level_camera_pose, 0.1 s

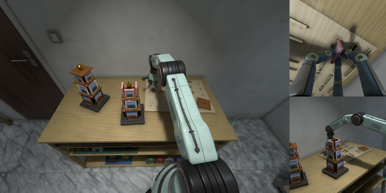R 70 684 760, 1 99 10, 5 -10 99, 13, tips 0 -17 147, 12 7 147, -10 6 147. Base. Head -34 47. Camera 764, 0 74 68, 100 0 0
R518671440501599510505490599013t500500500i500500500m500500500 B500500500 E500500

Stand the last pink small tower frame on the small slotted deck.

R518670440501599510505490599009t500501499i501500500m505496499
